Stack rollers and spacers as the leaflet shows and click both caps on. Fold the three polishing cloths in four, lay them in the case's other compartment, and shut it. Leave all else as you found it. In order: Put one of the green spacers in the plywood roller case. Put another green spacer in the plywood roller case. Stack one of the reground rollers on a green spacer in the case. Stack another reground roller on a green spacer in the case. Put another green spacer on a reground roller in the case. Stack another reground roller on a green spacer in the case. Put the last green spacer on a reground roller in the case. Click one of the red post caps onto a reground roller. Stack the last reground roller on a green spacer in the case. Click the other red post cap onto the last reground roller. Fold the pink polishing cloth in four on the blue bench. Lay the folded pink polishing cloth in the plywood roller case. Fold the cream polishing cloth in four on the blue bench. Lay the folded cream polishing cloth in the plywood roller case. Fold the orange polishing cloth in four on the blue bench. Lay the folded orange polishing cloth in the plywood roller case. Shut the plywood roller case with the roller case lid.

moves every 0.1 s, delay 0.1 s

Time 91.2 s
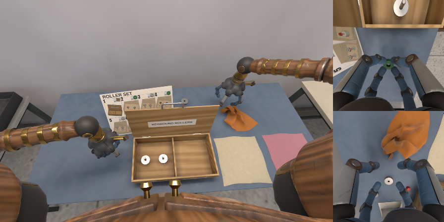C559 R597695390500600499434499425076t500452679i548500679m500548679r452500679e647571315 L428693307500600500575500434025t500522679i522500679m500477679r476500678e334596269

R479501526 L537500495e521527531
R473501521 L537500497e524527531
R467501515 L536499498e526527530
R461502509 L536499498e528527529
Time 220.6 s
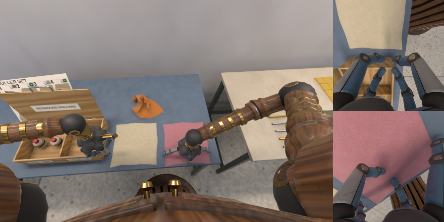C559 R531727310500600503505503400027t500475677i640500663m500522676r355500658e620609329 L414692309501600500575499434033t500527679i527500679m500474678r473500679e329578265

Rt500495502m500508503
Ri503500497m500508503
Rt500495502m500509504r498500498
Rt500494502m500510504
R501501499t500495502
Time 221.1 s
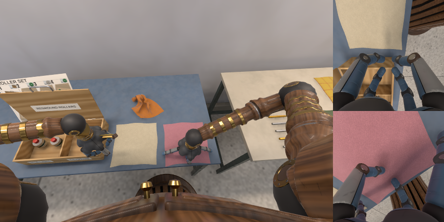C559 R531727310500600503505503400032t500473678i645500658m500525677r357500660e620609329 L414692309501600500575499434033t500527679i527500679m500474678r473500679e329578265

R501497500499500500500t500495502m500511504
R501492500497500500500t500494502m499512505
R501492501t500493500m499515502
R501495502t500490499m500510499
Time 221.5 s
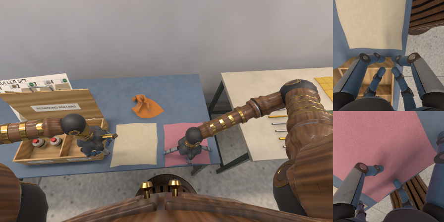C559 R531725311500600500505500400049t500467680i646500657m500536681r357500660e620607330 L414692309501600500575499434033t500527679i527500679m500474678r473500679e329578265

R501498503t500487499m500510498
R500499504t500485499m500512498
R500499505t500484500m500515499
R501498506t500483500m500517500
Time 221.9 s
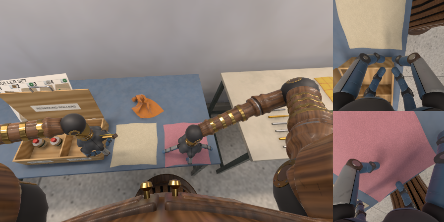C559 R531724312500600500505500400079t500451679i646500657m500549679r357500660e621605331 L414692309501600500575499434033t500527679i527500679m500474678r473500679e329578265

R501498507t500487500m500513500
R501498507
R501498507
R500499507
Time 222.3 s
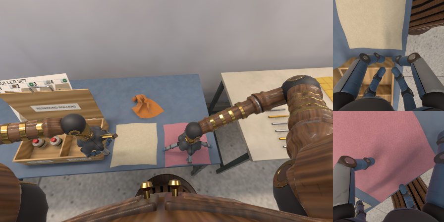C559 R531723316500600500505500400108t500435679i646500657m500564679r357500660e620604332 L414692309501600500575499434033t500527679i527500679m500474678r473500679e329578265

R500499507
R501499506
R501500506
R500500507
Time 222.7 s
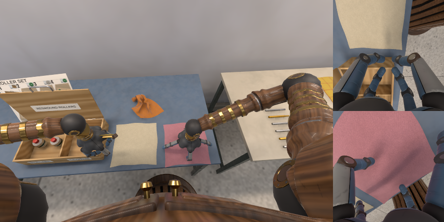C559 R531723319500600500505500400109t500435679i646500657m500564679r357500660e620602333 L414692309501600500575499434033t500527679i527500679m500474678r473500679e329578265

R500500507
R501501507
R501501507
R501501507
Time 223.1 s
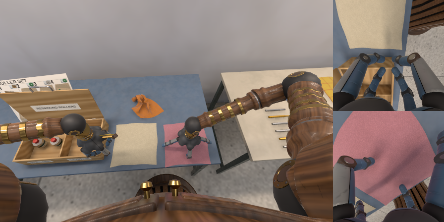C559 R531724322500600500505500400109t500435679i646500657m500564679r357500660e620601334 L414692309501600500575499434033t500527679i527500679m500474678r473500679e329578265

R501501507
R501502507
R501502506
R500502506
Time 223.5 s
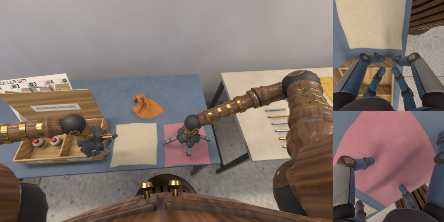C559 R531725326500600500505500400109t500435679i646500657m500564679r357500660e619600334 L414692309501600500575499434033t500527679i527500679m500474678r473500679e329578265

R500502506
R501502505
R501502504
R501501502
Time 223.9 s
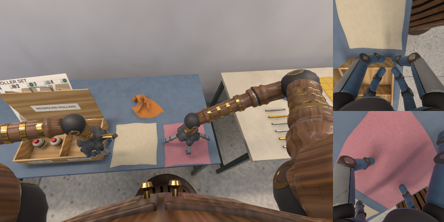C559 R531726329500600500505500400109t500435679i646500657m500564679r357500660e618600335 L414692309501600500575499434033t500527679i527500679m500474678r473500679e329578265

hold
hold
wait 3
R500501499
R501503498
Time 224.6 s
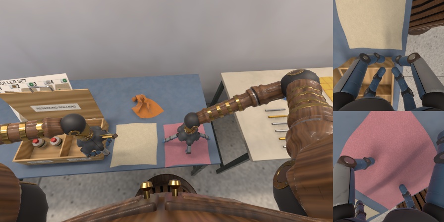C559 R531726329500600500505500400109t500435679i646500657m500564679r357500660e618600335 L414692309501600500575499434033t500527679i527500679m500474678r473500679e329578265

R501504497
R501505498
R501505499m500502500
R501505499
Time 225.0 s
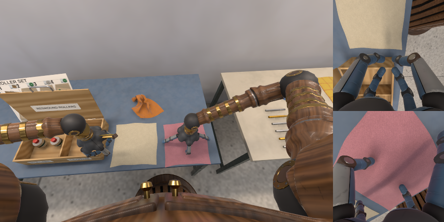C559 R531727329500600500505500400108t500435679i646500657m500563678r357500660e618601335 L414692309501600500575499434033t500527679i527500679m500474678r473500679e329578265

hold
hold
R501505499m500503501
Rm500503502
hold
hold
Rm500504502
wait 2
Rt500500501
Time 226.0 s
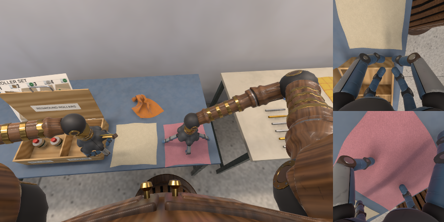C559 R531727329500600500505500400109t500435679i646500657m500564678r357500660e618601335 L414692309501600500575499434033t500527679i527500679m500474678r473500679e329578265

Rt500501500m500500501
Rt500504500i498500502m500494500r499500499
Rt500508499i495500504m500489499r503500502
R502504499i492500506m500488499r507500506
R502504499t500509498i492500506m500487498r508500506
Rt500507499i492500506m500492499r506500504
R501505499t500504500i492500505m500497500r505500503
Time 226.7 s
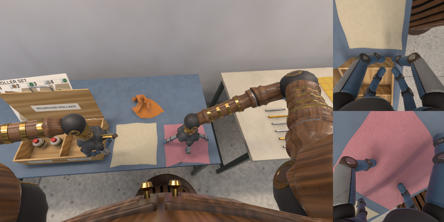C559 R531727329500600500505500400090t500443678i639500663m500553677r364500666e618601335 L414692309501600500575499434033t500527679i527500679m500474678r473500679e329578265

Ri493500505m500501501r505500503
Rt500500501m500502502
Ri499500502m499503502r501500500
R502505499t500499501r499500499
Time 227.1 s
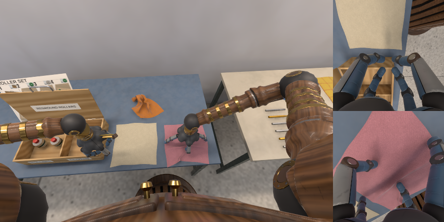C559 R531727329500600501505501400083t500446677i631500668m501549676r371500670e618601335 L414692309501600500575499434033t500527679i527500679m500474678r473500679e329578265

Rt500498501i505500497m499506502r493500495
Rt500495501i511500492m500509502r487500491
Rt500494502i513500489m500511503r486500490
Rt500493502i511500491m500512503r489500491
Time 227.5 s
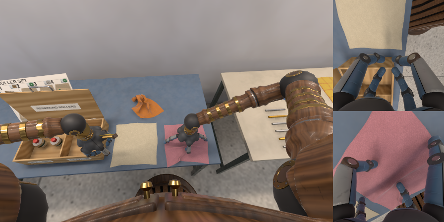C559 R531727329500600501505501400084t500446677i635500666m500550676r365500666e618601335 L414692309501600500575499434033t500527679i527500679m500474678r473500679e330578265

Rt500492502m500513503
Rt500492502m499513503
R501505499t500492502m499513503r496500496
Rm499513503r497500497
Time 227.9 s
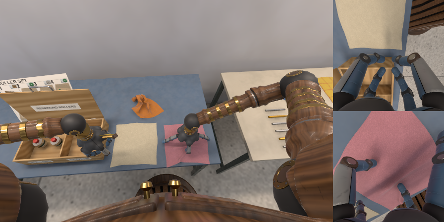C559 R531727329500600501505500400093t500442678i646500657m500555677r357500661e618601335 L414692309501600500575499434033t500527679i527500679m500474678r473500679e330578265

Rt500494501m500512503
R502506499t500499500m500503501
Rt500505499i497500503m500494500r498500498
R502505499t500511498i493500506m500486498r501500500
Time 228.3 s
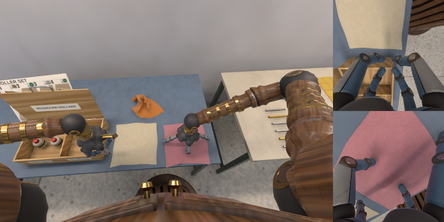C559 R530727329500600500505500400101t500439679i646500657m500560678r358500661e618601335 L414692309501600500575499434033t500527679i527500679m500474678r473500679e330578265

Rt500516497i493500506m500479496r504500503
Rt500516497i492500506m500478495r506500504
Ri492500506m500487498r505500504
R501504498t500504501i492500506m500497501r503500502
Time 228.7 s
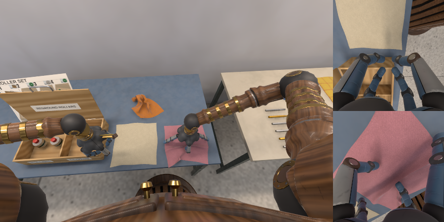C559 R531728329500600501505501400068t500454676i639500663m500541675r367500668e618601335 L414692309501600500575499434033t500527679i527500679m500474678r473500679e329578265

R501504498i492500505m500502503r501500500
R501504498t500498503i492500505m500505503r499500499
R501505498r495500497
Rm500506503r490500493
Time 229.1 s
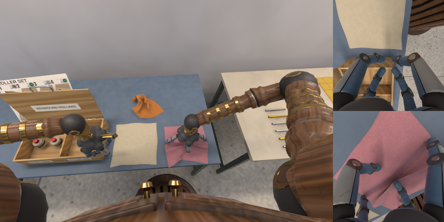C559 R531728329500600501505501400058t500459676i629500670m500536675r374500673e618601335 L414692309501600500575499434033t500527679i527500679m500474678r473500679e329578265

Rt500494502i505500497m500510503r493500495
Rt500488503i515500490m500516504r487500490
Rt500486503i516500489m500519504
Rt500485503i512500490m500519504
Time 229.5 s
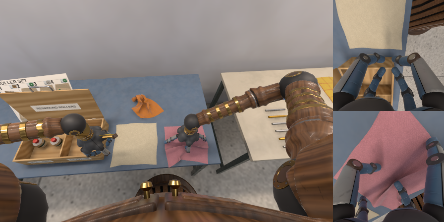C559 R531728329500600501505501400062t500458676i633500668m500539675r369500670e618601335 L414692309501600500575499434033t500527679i527500679m500474678r473500679e329578265

R502506499t500486503i507500494m500519504r494500495
R502506499t500487502m500518503r495500496
R502506499t500488502m500517503r495500496
R502506499t500492502m500512503r493500494
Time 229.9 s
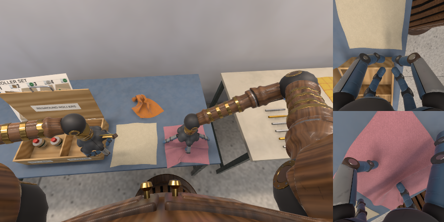C559 R531727329500600501505501400085t500446678i646500658m500551677r361500664e618601335 L414692309501600500575499434033t500527679i527500679m500474678r473500679e330578265

R502505499t500503500i499500501m500498501r496500496
Rt500512498i496500503m500484498r501500500
Rt500520495i493500506m500473493r506500505
Rt500520494i492500507m500472491r508500506
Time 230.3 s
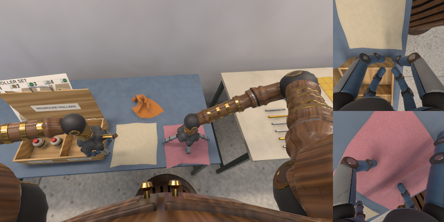C559 R531727329500600500505500400086t500446678i645500659m500552677r356500660e618601335 L414692309501600500575499434033t500527679i527500679m500474678r473500679e330578265

Rt500513497i492500506m500482495r508500506
R501502499t500504501i492500506m500497501r508500506
R501502499t500483507i508500493m500523509r491500492
Rt500476507m500526508
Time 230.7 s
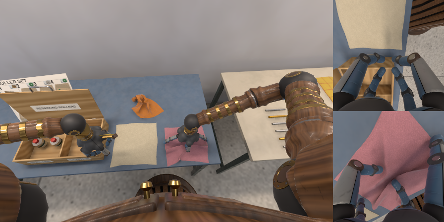C559 R531728329500600501505501400040t500466673i635500667m500526671r365500666e618602335 L414692309501600500575499434033t500527679i527500679m500474678r473500679e329578265

R501500499500500500500t500472507m500525506r489500491
Rt500477505m500522505
Rt500480504i502500498m500520504
Rm500516504
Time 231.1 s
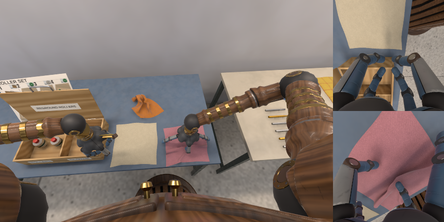C559 R531727329500600501505501400082t500446678i645500658m500547677r354500657e618601335 L414692309501600500575499434033t500527679i527500679m500474678r473500679e330578265

Rt500493501m500513503
Rt500498501
Rt500501501m500510503
Rt500503500m500508503
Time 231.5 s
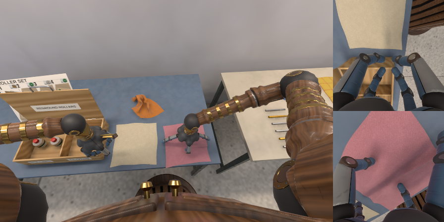C559 R531727329500600501505501400099t500436680i646500657m500555678r354500657e618601335 L414692309501600500575499434033t500527679i527500679m500474678r473500679e330578265

Rt500505500
Rt500507499m500506503
Rt500508499
R502505499t500507499m500505503
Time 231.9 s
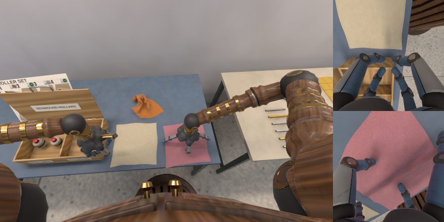C559 R531727329500600501505500400096t500440680i646500657m500556679r354500657e618601335 L414692309501600500575499434033t500527679i527500679m500474678r473500679e330578265

R502504499t500506500
Rt500505499m500505502
Rm501504502
hold
